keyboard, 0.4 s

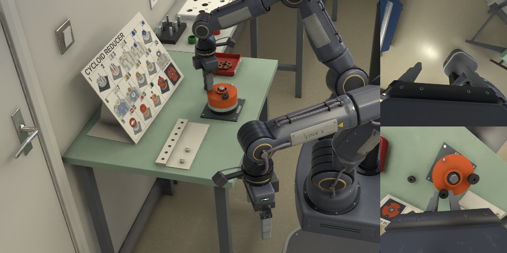R -37 1086 1645, -1 100 0, 31 0 -95, 24. L 69 986 928, 0 100 0, -19 0 98, 110. Base. Camera 1186, -6 61 79, 100 9 0

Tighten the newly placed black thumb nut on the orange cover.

R> q1 z15
